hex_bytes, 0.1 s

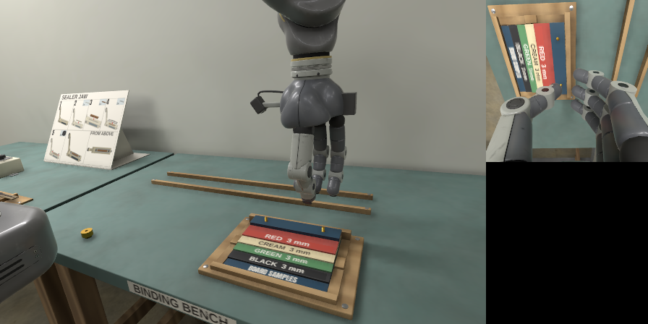R 102 194 438, 0 100 -1, 52 1 86, 16, tips 0 -20 176, 30 19 178, 0 18 178, -30 19 178. Base. Camera 302, -3 31 95, 100 8 0

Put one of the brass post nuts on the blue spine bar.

800800800800800800E558008008008008008008008008008008008008238007ED
